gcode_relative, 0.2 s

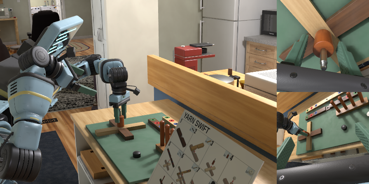R 397 -198 366, 60 63 -50, 48 -78 -41, 110. L 455 230 77, 0 0 -100, -41 -91 0, 52. Base. Camera 664 -1414 682, -7 96 -28, 100 6 -3

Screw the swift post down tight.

T2 G91 G1 X-0.2 Y0.6 Z0.8 A0.0 B0.1 C22.4 S51.6
